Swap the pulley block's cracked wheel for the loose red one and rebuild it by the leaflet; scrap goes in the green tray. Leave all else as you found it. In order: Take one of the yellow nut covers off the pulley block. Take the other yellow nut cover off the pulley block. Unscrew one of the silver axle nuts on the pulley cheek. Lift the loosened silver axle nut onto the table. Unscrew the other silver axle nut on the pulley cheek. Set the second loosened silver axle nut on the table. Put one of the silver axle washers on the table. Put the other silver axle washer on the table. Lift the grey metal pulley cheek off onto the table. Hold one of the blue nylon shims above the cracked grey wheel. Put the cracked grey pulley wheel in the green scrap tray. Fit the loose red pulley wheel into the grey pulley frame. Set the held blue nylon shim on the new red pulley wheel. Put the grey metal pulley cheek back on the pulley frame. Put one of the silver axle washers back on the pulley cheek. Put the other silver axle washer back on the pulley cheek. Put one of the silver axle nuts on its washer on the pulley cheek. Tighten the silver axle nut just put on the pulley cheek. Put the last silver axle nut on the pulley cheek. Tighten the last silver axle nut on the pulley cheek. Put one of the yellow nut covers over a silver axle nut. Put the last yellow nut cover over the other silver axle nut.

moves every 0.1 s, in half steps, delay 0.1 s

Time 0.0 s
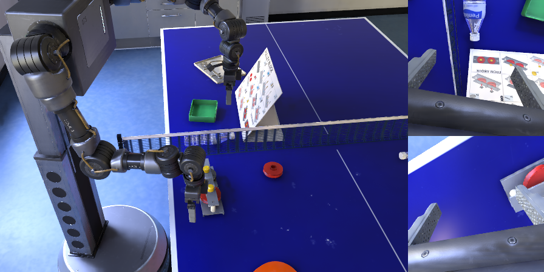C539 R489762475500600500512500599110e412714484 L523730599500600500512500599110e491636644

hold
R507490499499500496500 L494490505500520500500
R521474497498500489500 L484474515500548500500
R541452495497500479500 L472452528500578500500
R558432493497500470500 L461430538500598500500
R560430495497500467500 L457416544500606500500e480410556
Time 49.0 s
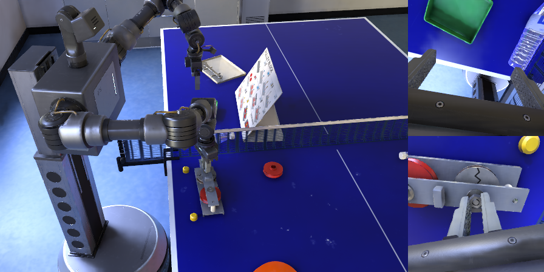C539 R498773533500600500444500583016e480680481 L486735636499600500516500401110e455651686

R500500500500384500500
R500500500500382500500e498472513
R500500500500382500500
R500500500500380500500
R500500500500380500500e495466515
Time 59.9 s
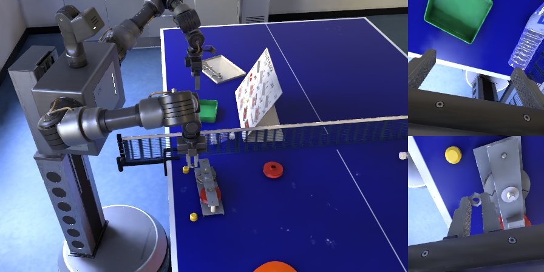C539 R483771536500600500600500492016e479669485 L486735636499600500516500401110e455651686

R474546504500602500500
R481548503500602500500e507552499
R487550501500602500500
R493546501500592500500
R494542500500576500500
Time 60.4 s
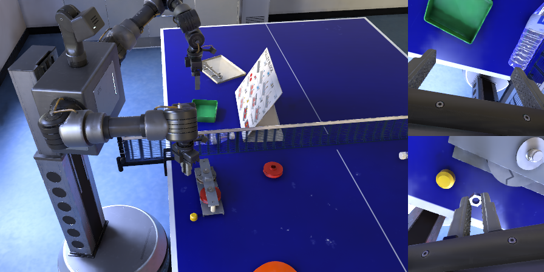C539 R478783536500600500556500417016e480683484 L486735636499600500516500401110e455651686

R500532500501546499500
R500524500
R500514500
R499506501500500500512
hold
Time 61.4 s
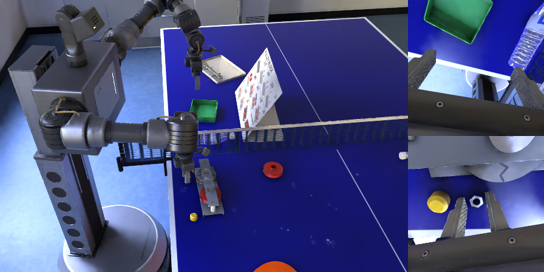C539 R477790537500600500531500405028e480689484 L486735636499600500516500401110e455651686

R501484499
R500466497500506500500
R503446495500532500500
R509434486500564500500
R523430474500594500500e495458467
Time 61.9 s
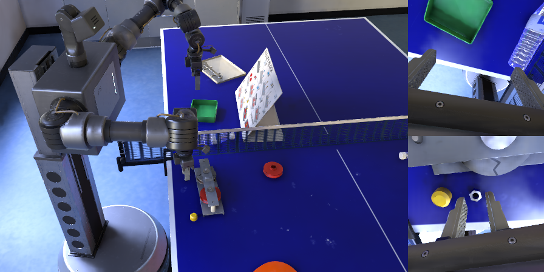C539 R478782536500600501517501402028e480683481 L486735636499600500516500401110e455651686

R533434462499610501500e494458454
R542446451499616501500e491452454
R548456443500618500500e488456451
R553466439500618500500e487474447
R556474436500618500500e486478445
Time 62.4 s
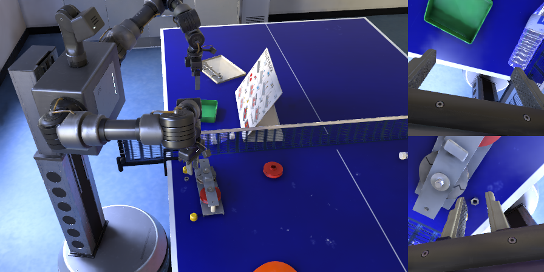C539 R486769526500600500436500423028e478674472 L486735636499600500516500401110e455651686

R557486435500618500500e487482455
R557494435500618500500e488494457
R548506446500604500500e493516466
R533516459500586500500e497528476
R518520478500552500500e499522487
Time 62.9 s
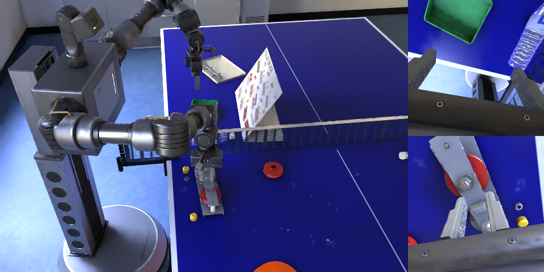C539 R501766509500600500402500520028e475674459 L486735636500600500516500401110e455651686

R506516492500522500500
hold
hold
R500500500
hold
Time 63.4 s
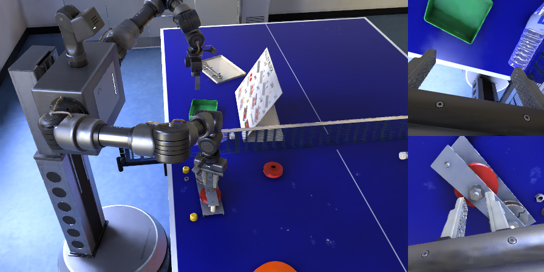C539 R502769508500600500407500536028e475675459 L486735636499600500516500401110e455651686

hold
R500514500
R500528500
R499530499
R499520499
R500510500
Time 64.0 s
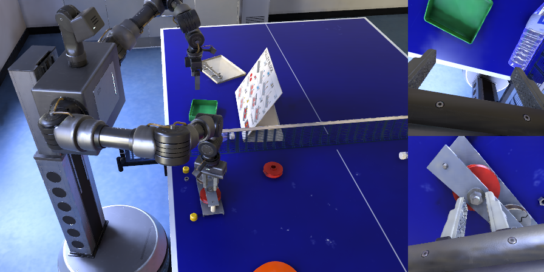C539 R502773508500600500407500536028e475678459 L486735636499600500516500401110e455651686

hold
hold
R500500500500500500481
hold
hold
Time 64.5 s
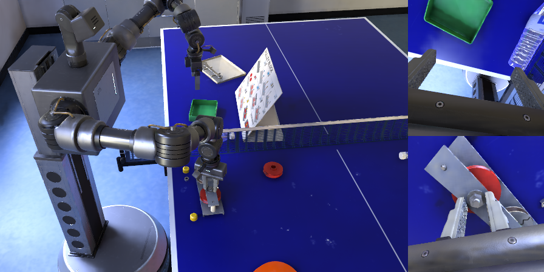C539 R502774508500600500407500536026e476679459 L486735636499600500516500401110e455651686

hold
hold
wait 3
R500500500499454499500
R500500500500408500500
R500500500500384500500e501472513
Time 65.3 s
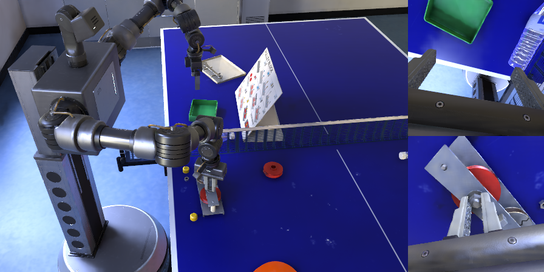C539 R502774508500600500404500526016e476679459 L486735636499600500516500401110e455651686

R500500500500382500500
R500500500500382500500
R500498500500380500500
R500498500500380500500e499472511
R500498500500382500500
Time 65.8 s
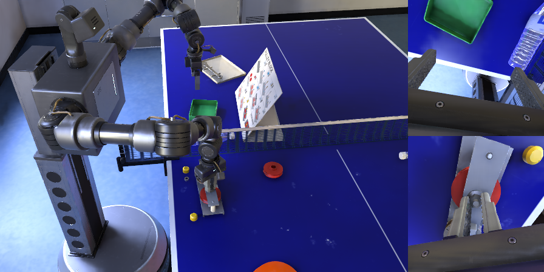C539 R502774508500600500428500431016e476673462 L486735636499600500516500401110e455651686

R500498500500382500500
R500498500500384500500
R500498500500382500500e500488508
R500498500500382500500
R500498500500382500500e500500500
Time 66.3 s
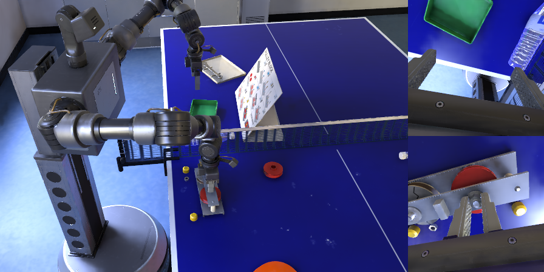C539 R502774508500600500532500405016e476667466 L486735636499600500516500401110e455651686

R500498500500382500500
R500498500500384500500e499502493
R500498500500382500500
R500498500500382500500e500506494
R500498500500382500500
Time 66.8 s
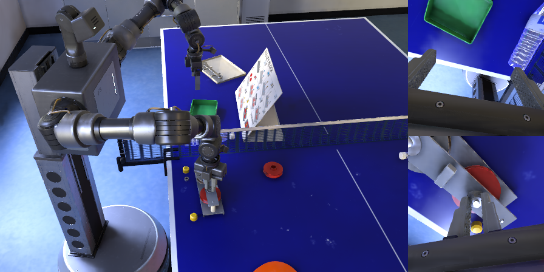C539 R502774508500600500598500479016e476667466 L486735636499600500516500401110e455651686

R500498500500382500500e500504497
R500500500500384500500
R500500500500404500500
R500500500500430500511
R500500500500462500500
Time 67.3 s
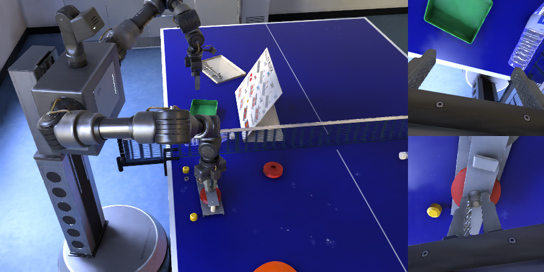C539 R502774508500600500579500562016e476667466 L486735636499600500516500401110e455651686

hold
hold
hold
hold
R500498500500546500500
R500500500500592500500
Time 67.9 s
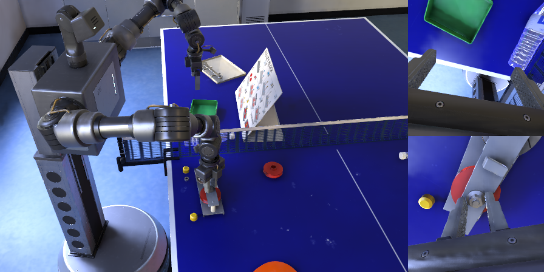C539 R502774508501600500569500572027e476666466 L486735636499600500516500401110e455651686

R500500500500616500500
R499500499500620500500
R500500500500620500500
R500500500500622500500e501524489
R500500500500620500500
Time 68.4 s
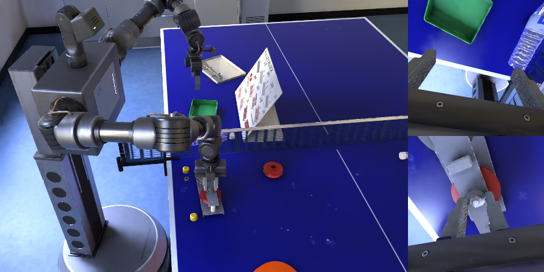C539 R502774508500600500598500480027e476673462 L486735636499600500516500401110e455651686

R500500500501618499500
R499500499501620499500
R499500499500620500500e499520490
R500500500499620501500
R500500500500620500500e500516500
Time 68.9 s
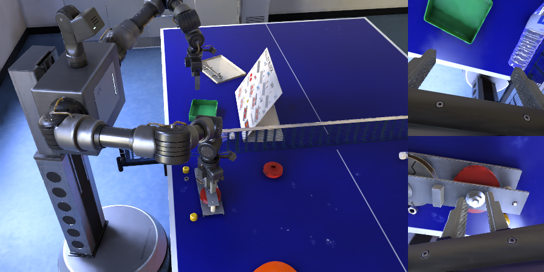C539 R502774507500600500542500409027e476678459 L486735636499600500516500401110e455651686

R500500500500620500500e500504500
R499500499500620500500
R500500500500620500500e500500500
R500502500500620500500e500500500
R501498501500618500500e500498500
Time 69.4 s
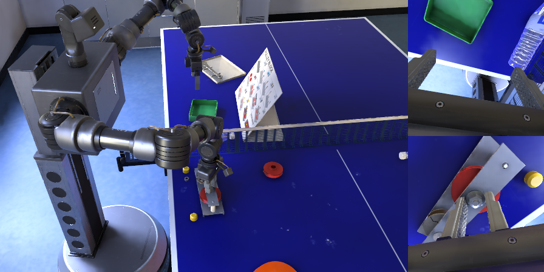C539 R502774507500600500434500425027e475680459 L486735636499600500516500401110e455651686

R500500500500620500500e500496500
R499500499500620500500
R499500499500620500500e501496507
R499500499500620500500
R501498501500620500500e501496504
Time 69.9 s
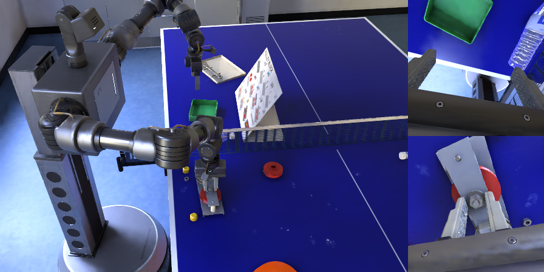C539 R502774507501600500402500519027e476680459 L486734636499600500516500401110e455651686

R499502501500620500500e501498504
R501498501500616500500
R499500499500596500500e499504496
R499500499500572500500e500494503
R500500500500540500500
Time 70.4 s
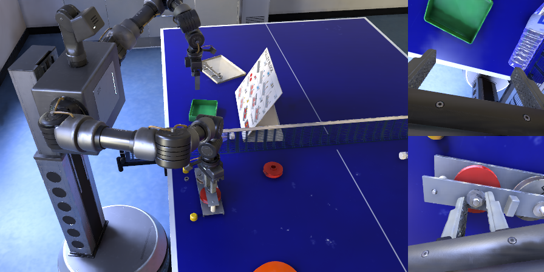C539 R502774507500600500458501591027e476680459 L486735636499600500516500401110e455651686

R500498500
hold
R499500499500500500482
R500500500
hold
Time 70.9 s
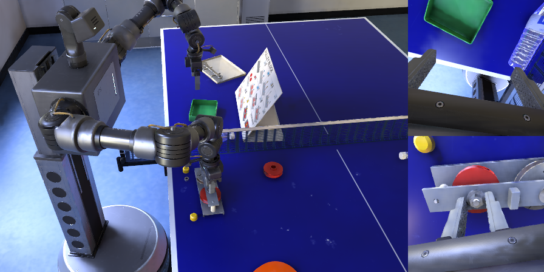C539 R502774507500600500470500595027e476679459 L486735636499600500516500401110e455651686

hold
hold
hold
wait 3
R500500500500452500500e500486500
R500500500500406500500
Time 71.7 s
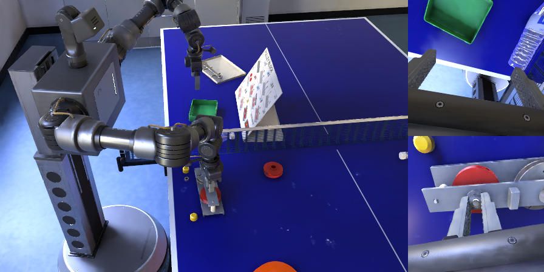C539 R502774508500600500460500592016e476679459 L486735636499600500516500401110e455651686

R500500500500382500500
R500500500500382500500e500472508
R500500500500380500500
R500500500500380500500
R500500500500382500500e500474518
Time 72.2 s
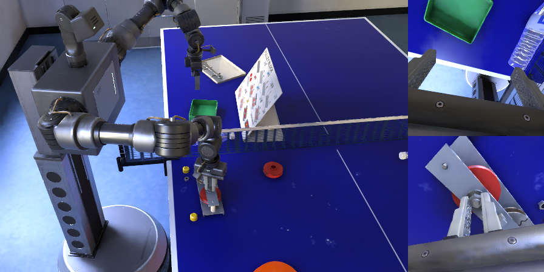C539 R502774508500600500401500511016e476673462 L486735636499600500516500401110e455651686

R500500500500382500500
R500500500499382499500
R500500500499380499500
R500500500500378500500e501492510
R500500500500380500500e500500500
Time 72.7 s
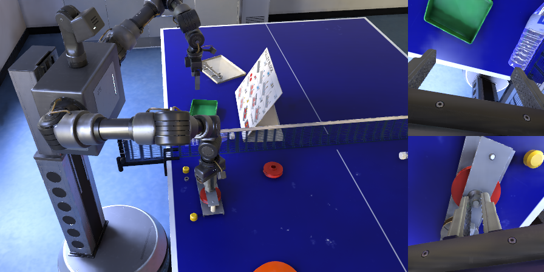C539 R502774508500600500440500420016e476667465 L486735636499600500516500401110e455651686

R500500500500380500500e500500500
R500500500500380500500e500504497
R500500500500380500500
R500500500500382500500e500496503
R500500500500382500500e500500500
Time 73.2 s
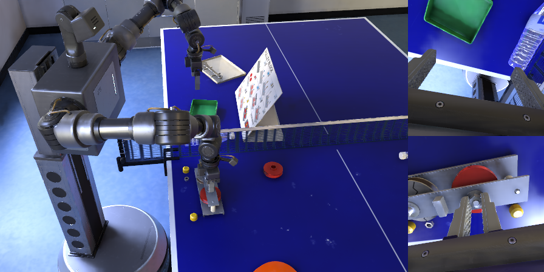C539 R502774508500600500540500408016e476667465 L486735636500600500516500401110e455651686

R500500500500380500500e500500500
R500500500500378500500e500502497
R500500500500380500500
R500500500500382500500e500502497
R500500500500380500500
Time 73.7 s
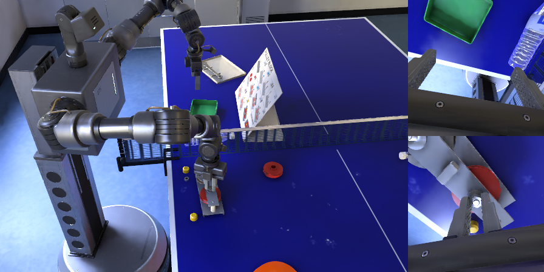C539 R502774508500600500599500488016e476667466 L486735636499600500516500401110e455651686

R500500500500380500500e500504497
R500500500500384500500
R500500500500404500500
R500500500500428500511
R500500500500460500500
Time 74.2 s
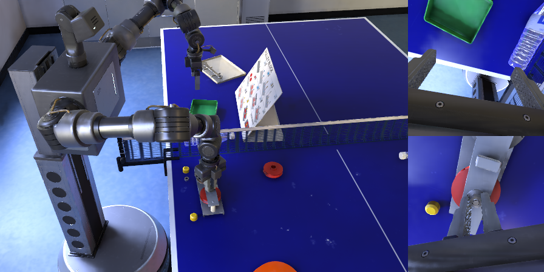C539 R502774508500600500572500570016e476665467 L486735636499600500516500401110e455651686

hold
hold
hold
hold
R500500500500546500500
R500500500500592500500
